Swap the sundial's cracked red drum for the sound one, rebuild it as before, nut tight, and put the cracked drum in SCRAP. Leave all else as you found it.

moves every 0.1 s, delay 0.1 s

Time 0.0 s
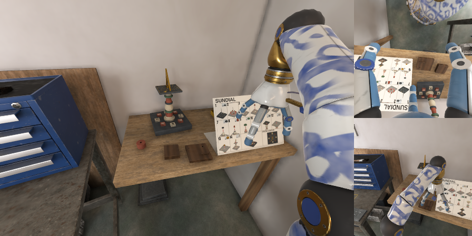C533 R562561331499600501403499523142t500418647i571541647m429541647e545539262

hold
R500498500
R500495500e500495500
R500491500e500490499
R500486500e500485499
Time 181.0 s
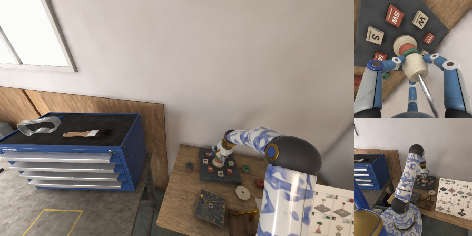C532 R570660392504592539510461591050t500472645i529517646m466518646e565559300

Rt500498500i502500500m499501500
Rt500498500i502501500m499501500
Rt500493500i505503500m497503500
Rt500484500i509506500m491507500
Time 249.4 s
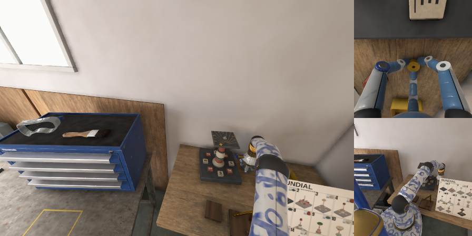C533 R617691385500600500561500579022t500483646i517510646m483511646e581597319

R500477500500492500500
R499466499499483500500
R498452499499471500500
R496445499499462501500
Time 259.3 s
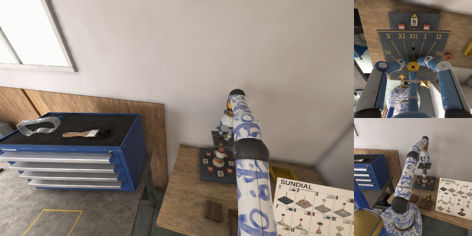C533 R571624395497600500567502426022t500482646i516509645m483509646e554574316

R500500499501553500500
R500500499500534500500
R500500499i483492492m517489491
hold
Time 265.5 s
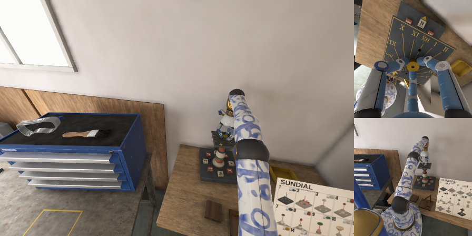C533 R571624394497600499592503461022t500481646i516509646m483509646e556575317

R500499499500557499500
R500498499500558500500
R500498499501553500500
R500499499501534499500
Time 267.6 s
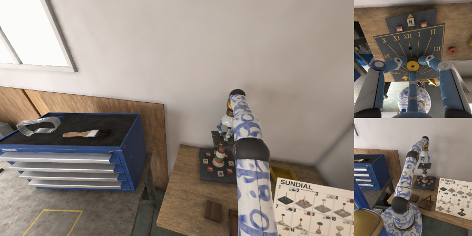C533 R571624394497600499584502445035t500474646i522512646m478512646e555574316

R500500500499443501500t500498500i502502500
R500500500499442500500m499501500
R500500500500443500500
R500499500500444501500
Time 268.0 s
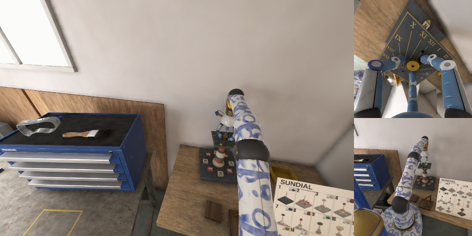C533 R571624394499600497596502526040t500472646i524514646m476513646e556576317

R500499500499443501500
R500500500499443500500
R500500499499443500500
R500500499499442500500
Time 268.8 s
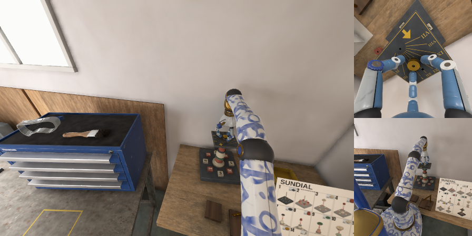C533 R571624394503600498461503592040t500472646i524514646m476514646e558574316

R500499500500443501500
R500499499500443500500e509494493
R500500499500443500500
R500500500499443500500
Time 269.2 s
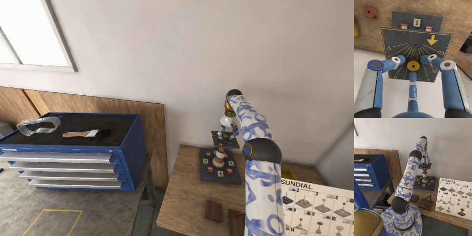C533 R571624394503600502405502532040t500472646i524514646m476514646e562571313

R500500500499443500500t500502500i498499500m502499500
R500500500499443500500t500504500i496498500m503498500
R501500500499442501500t500504500
R501500500499443501500t500504500i496498500m503498500
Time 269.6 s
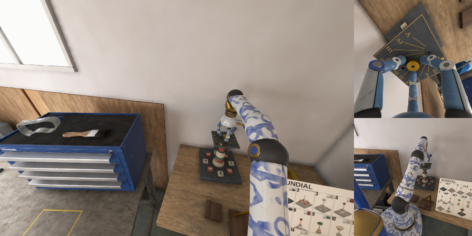C533 R571623394501600503413502451034t500475646i521512646m478512646e565572312

R500500500500447501500t500504500i496498500m504498500
R500499499500466500500t500504500i496498500
R500499499500487500500t500504500i496498500m504498500
R500500500t500504500i496497500m504498500
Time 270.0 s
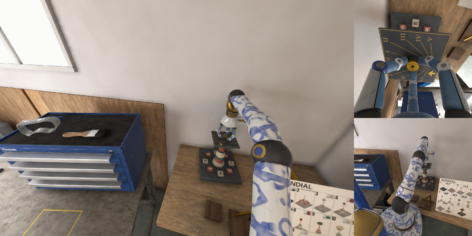C533 R571623394499600503449502414026t500479646i517511647m481511646e566572312

R500500500500505500500t500501500i500499500m501500500
R500500500500524500500t500505497i493495496m507496496
R500500500501545500500t500511495i486492492m514492493
R500500500501555499500t500515493i481490489m518488489
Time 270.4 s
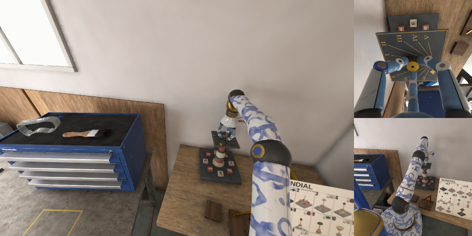C533 R571624394500600503423502436023t500481646i517509646m483511646e565571312

R500499500501557499500t500513494i481491490m517488490
R500499500500557500500
R500499500501557500500i481492490m516488491
R500499501501557499500
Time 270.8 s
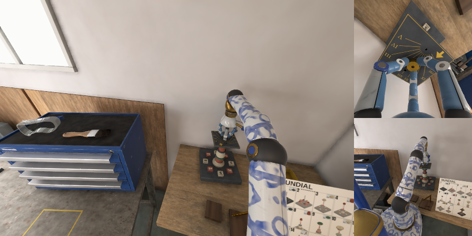C533 R571624394502600502401502515021t500482646i516508646m484511646e562571312

R500499500501557499500
R501499501501558500500
R501499500501558500500
R501499500500557500500
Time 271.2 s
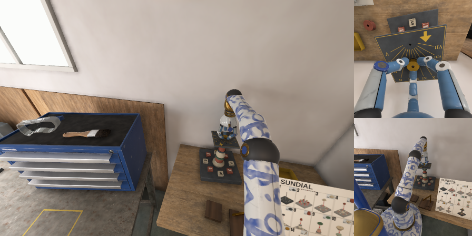C533 R571624394503600500446502584021t500482646i516509646m484510646e559572314

R501499500500557500500i481493490m515487490
R501499500501558499500
R501499500501558499500
R501499500501557500500
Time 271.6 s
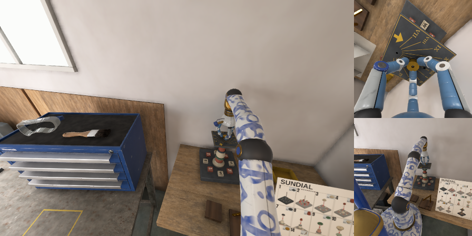C533 R571624394502600497528502596021t500481646i516509646m483510646e557575317

R501499499500557500500
R501499499500558500500
R501499499501557499500
R501499498501557499500
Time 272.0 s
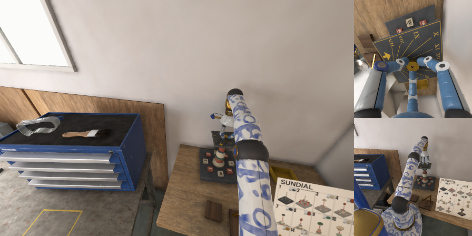C533 R571624394499600497590502543021t500481646i516509646m483509646e556576318

R501499498500557500500
R501499499500557500500
R500499498501557499500
R500499498501557499500e499490494
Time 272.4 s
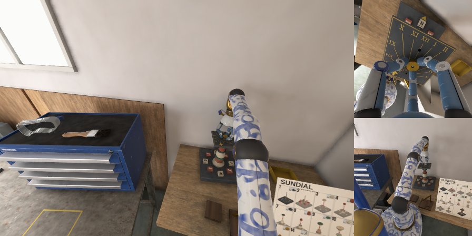C533 R571624394497600499592502460021t500481646i516509646m483509646e555575317

R500499498501557500500
R500499498501558500500
R499499499500553500500
R499499499500533500500
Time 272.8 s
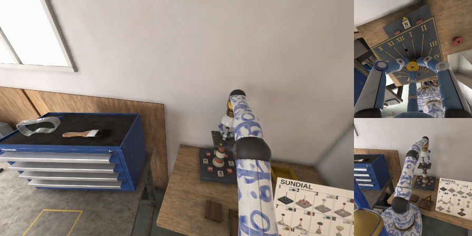C533 R572624394497600501533502406021t500481646i515509646m483509646e554572315

R499499499500513500500
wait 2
Rt500510495i486494493m513492493
R499499499500499500500t500503499i495498498m504497498
Rt500499500i501500500m499500500
R499499500500495500500t500499500i501501500m499501500
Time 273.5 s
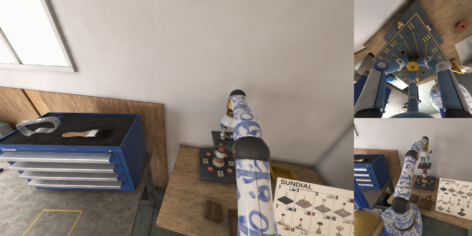C533 R571624394497600502522502402023t500480646i516509646m482509646e553571315

R499499500500476500500t500499500i501501500m498501500
R500500500499455500500t500498500i501501500m498501500
R500500500499444501500t500494500i505503500m495503500
R500500500499443501500t500493500i507503500
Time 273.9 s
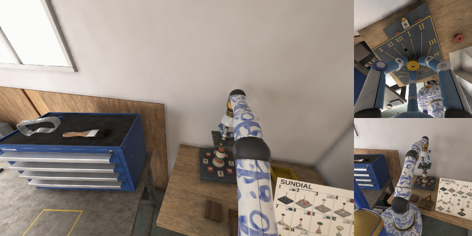C533 R571624394497600500562502422028t500478646i518511646m480510646e555574316

R500500499499443500500t500495500i505503500
R500500500500443500500i503501500m498502500
R500500500500442501500
R500500500499442501500
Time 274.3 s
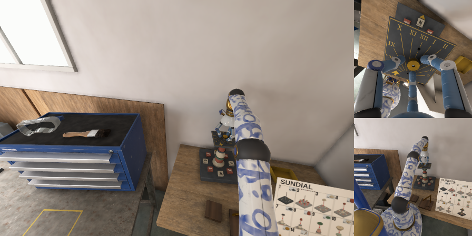C533 R571624394498600498600502495039t500472646i524514646m476513646e557575317

R500500500499443500500
R500500500499443500500
R500500499499443500500
R500500500499443501500
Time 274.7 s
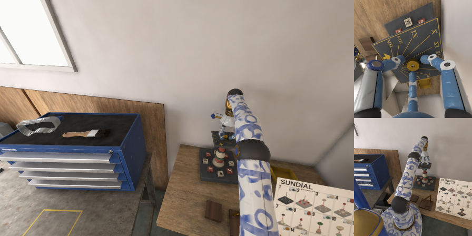C533 R571624394500600497570502572040t500472646i524514646m476514646e557576317

R500499500499443501500
R500499500500443500500
R500499500500442500500
R500500499499443500500
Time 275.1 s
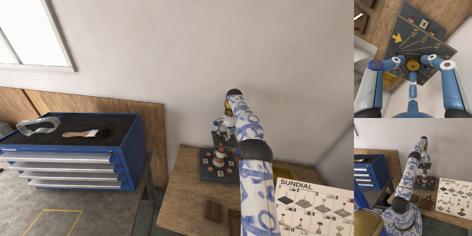C533 R571624394503600498493502600040t500472646i524514646m476514646e558574316

R500501500499443500500
R500500500499443501500
R500499499499443501500
R501500500499443500500
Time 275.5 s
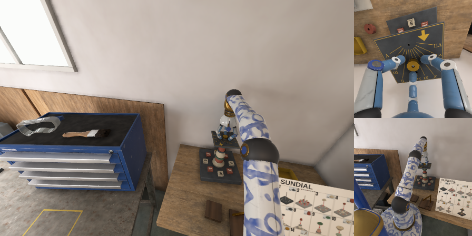C533 R571624394503600500420502560040t500472646i524514646m476514646e561572314

R500500500500443500500
R500500500500443501500t500502500i498499500m501499500
R501500499499444500500t500504500i496498500m503498500
R500500500499443500500t500504500
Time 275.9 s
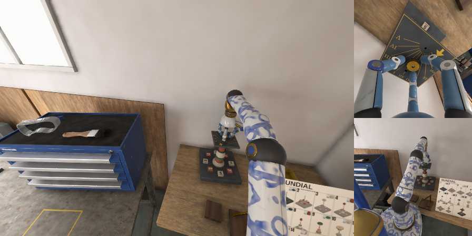C533 R571624394501600503402502480038t500473646i523513646m476514646e563571312

R500500500499443501500t500504500i496498500m503498500
R500500500500446501500t500504500i496498500m503498500
R500500500500467500500t500504500i496498500m503498500
R500499500500488500500t500504500i496498500m503498500
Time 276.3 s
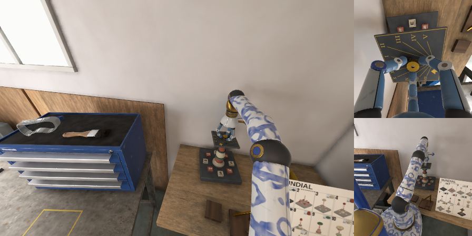C533 R571624394499600503445502417029t500478646i519511647m480511646e566572312

R500499500500498500500t500504500i496497500m504498500
R500499500500504500500t500499500i500499500
R500500500500524500500t500505498i493496497m506497497
R500500500501545500500t500511495i486492492m513493493
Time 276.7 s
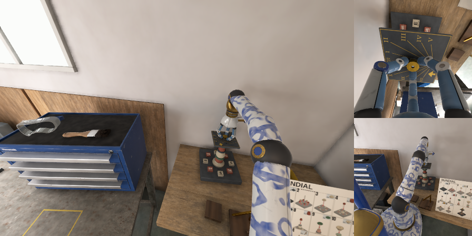C533 R571624394499600503443502418026t500479647i518510647m481511647e566572312

R500500500501555499500t500516492i479490488m518489489e496496499
R500499500501558499500t500514493m517488490
R500499500501557500500i480492489
R499499500501557500500t500512494i479492489
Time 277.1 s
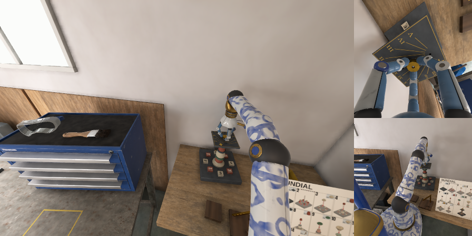C533 R571624394502600503401502484022t500482645i517508646m483511646e563571312

R500499500500557500500i479493489
R500499501500558500500m516488490
R500499501501558499500
R500499501501557499500
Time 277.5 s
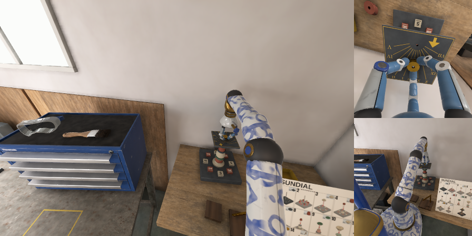C533 R571624394503600500430502571022t500482646i517508646m483510646e560572314

R501499501501557499500
R501499500501557500500i479494489m516488491
R501498500501557500500
R501499500500558500500
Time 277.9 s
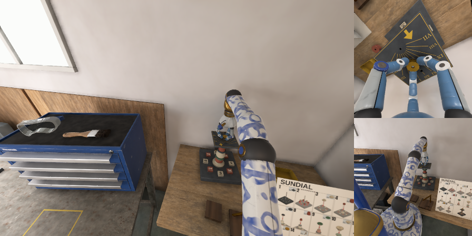C533 R571625394502600498495502600022t500482646i517508646m483510646e558574316

R502499500500558499500
R502499500501558499500
R502499499501557499500
R502498499501557500500
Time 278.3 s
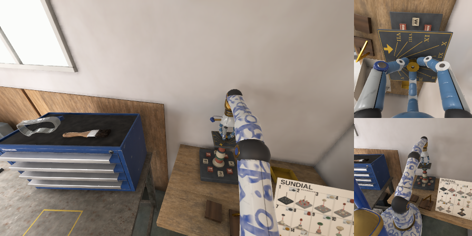C533 R571625394500600497579502561022t500482646i516509646m482510646e557576317

R502499499500557500500
R501499498500558499500
R501499498501557499500
R501498498501557500500
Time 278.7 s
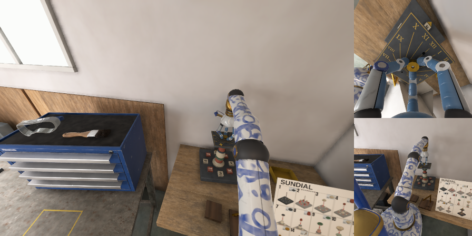C533 R571625394498600498600502491022t500482646i516509646m482510646e555575317

R501499498501557500500
R500499498500557500500
R500498498500558499500
R500499498500554499500
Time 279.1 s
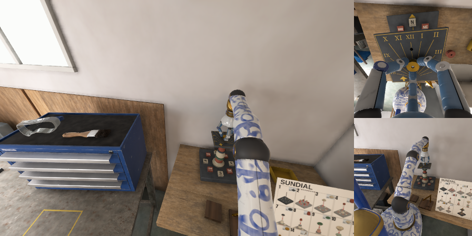C533 R571625394496600500559502419022t500481646i516509646m482509646e553573316

R500499498501533500500
R499499499500512500500
R499498499500502500500i480494490m517489490
hold
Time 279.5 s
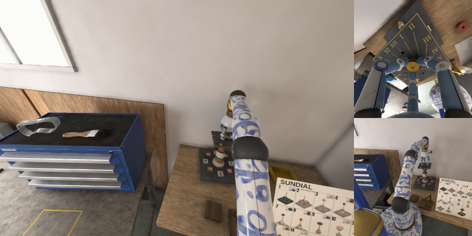C533 R571625394497600502522502403022t500481646i516509646m482509646e552572315

hold
Rt500510496i485495493m513491493
Rt500503499i495498498m505497498
Rt500499500i501500500m499500500
R499499499500496500500t500499500i501501500m499501500
R500499499499476500500t500499500i501501500m498501500
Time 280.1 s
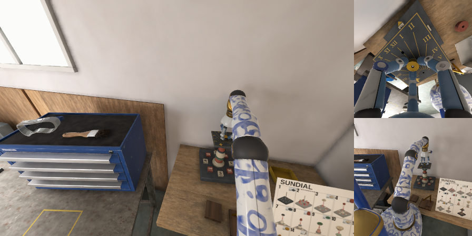C533 R571624394497600502528502404026t500479646i518510647m481510646e552571315

R500500500499455500500t500498499i501501499
R500500500499445500500t500495499i505503499m495503500
R500500500500442501500t500494500i506503500
R500500500499443501500
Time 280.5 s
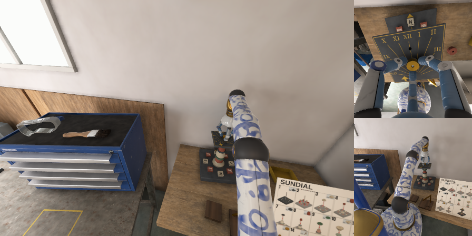C533 R571624394497600499584502445034t500475646i521512646m478512646e555574316

R500500500499443500500
R500500500500443500500m499501500
R499500500500443501500
R500500499499443501500
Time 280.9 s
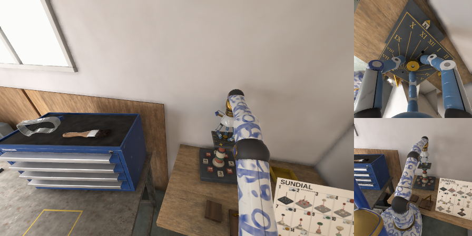C533 R571624394499600498596502527039t500473646i524513646m476513646e556575317

R500500500499443500500
R500499500499443500500
R500499500499443500500
R500500500499443501500
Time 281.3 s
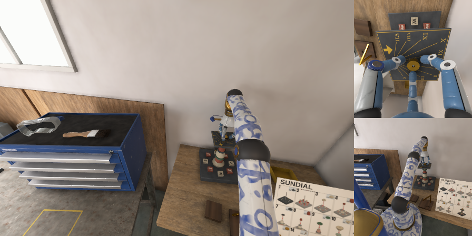C533 R571624394501600497544502590039t500473646i524513646m476514646e557576317

R500500500499443501500e506497494
R500500499500443500500
R500500499500443500500
R500499500499443500500
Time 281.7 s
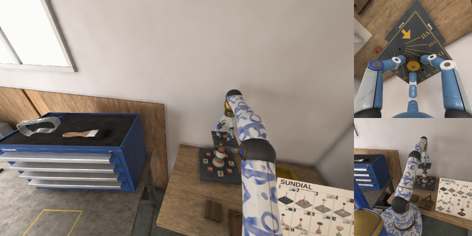C533 R571624394503600499462502593039t500473646i524513646m476514646e559573315

R500499500499443500500
R500501500499443500500
R500500499499443501500
R500500500499442501500
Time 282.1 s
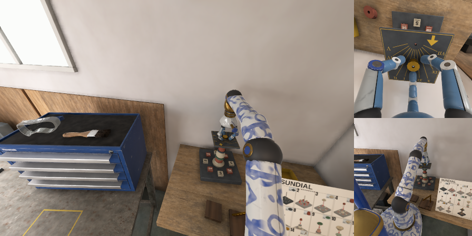C533 R571624394503600501405502532039t500473646i524513646m476514646e562571313

R500500500500443500500t500502500i498499500m502499500
R500500500500443500500t500504500i496498500m504498500
R501499499499442500500
R501500500499442500500t500504500i496498500m504498500
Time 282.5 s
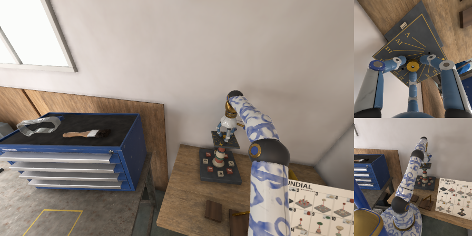C533 R571624394501600503413502450033t500476646i521512646m478512646e565571312

R500500500499447501500t500504500i496498500m504498500
R500500500500466501500t500504500i496498500m504498500
R500500500500487500500t500504500i496498500m504498500
Rt500504500i496498500m501499500
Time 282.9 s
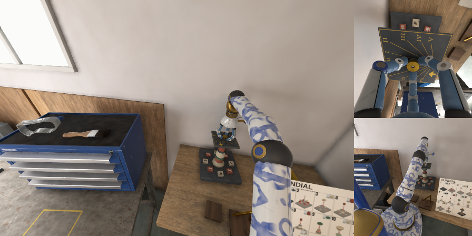C533 R571624394499600503449502414025t500480646i518510647m482510647e567572312

R500500500500504500500t500502500i497498499m503498499
R500500500500523500500t500507497i491495495m510495495
R500500500501542500500t500510495i487492493m514492493
R500500500501551499500t500511494i486492492m515491492
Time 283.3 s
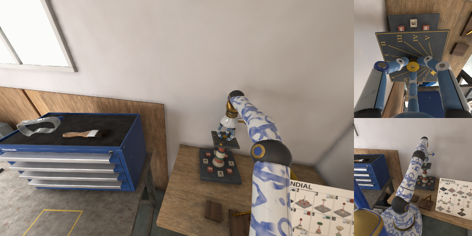C533 R571624394500600503425502434023t500481646i517509646m483510646e566571312

R500499500500553499500t500511494i484492491m515490491
R500499500500554500500t500512494i483491490m517489490
R500499500501554500500t500513494i482490490m517489490
R500498500501553499500
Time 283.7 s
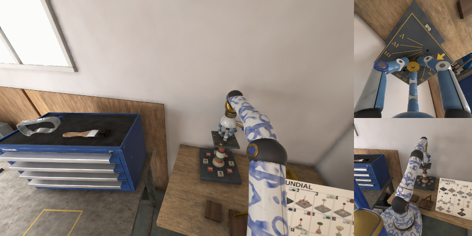C533 R571625394502600502400502508022t500482646i517509646m484510646e562571313

R500498500501553499500
R500498500501553500500
R501498500501553500500
R501499500501553500500i481492490
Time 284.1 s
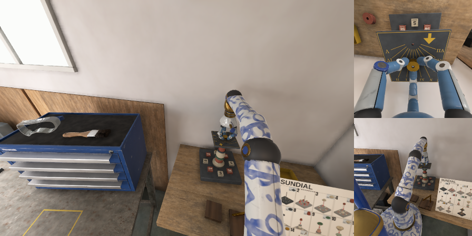C533 R571625394503600500435502576022t500481646i517508646m484510646e559572314

R501498500500553499500
R500498500500553499500
R501498500501553500500
R501498499501554500500
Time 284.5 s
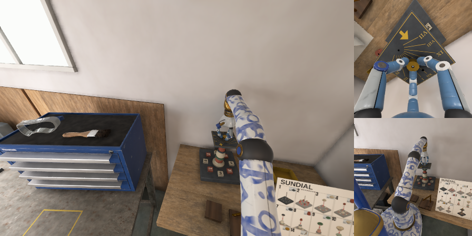C533 R571625394502600498507502600022t500481646i517509646m484510646e557575316

R501498499501553499500m516489491
R501498500501553499500
R501498499501553500500
R501498499500554500500
